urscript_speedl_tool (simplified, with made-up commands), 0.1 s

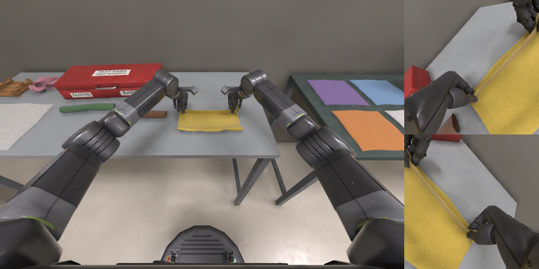R 149 503 570, 2 99 -10, -26 10 96, 0, tips 13 42 125, 18 53 126, 4 51 127, -13 47 122, -27 49 110. L -93 504 570, -2 99 -10, -26 -10 -96, 0, tips 16 -44 125, 18 -55 127, 4 -50 127, -12 -47 122, -28 -49 109. Base. Head 0 49. Camera 1396, 0 77 64, 100 0 0

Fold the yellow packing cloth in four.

right: speedl(in_tool([0.000, 0.025, 0.035, 0.11, 0.05, -0.02]), a=5)
right: rq_move(255)
right: set_thumb([0.000, 0.000, 0.000])
right: set_index([0.000, 0.000, 0.000])
right: set_middle([0.000, 0.000, 0.000])
right: set_ring([0.000, 0.000, 0.000])
right: set_little([0.000, 0.000, 0.000])
left: speedl(in_tool([-0.003, -0.017, 0.035, -0.07, -0.03, -0.02]), a=5)
left: rq_move(255)
left: set_thumb([0.000, 0.000, 0.000])
left: set_index([0.000, 0.000, 0.000])
left: set_middle([0.000, 0.000, 0.000])
left: set_ring([0.000, 0.000, 0.000])
left: set_little([0.000, 0.000, 0.000])
set_base([0.000, 0.000, 0.00])
set_head([0.00, 0.00])
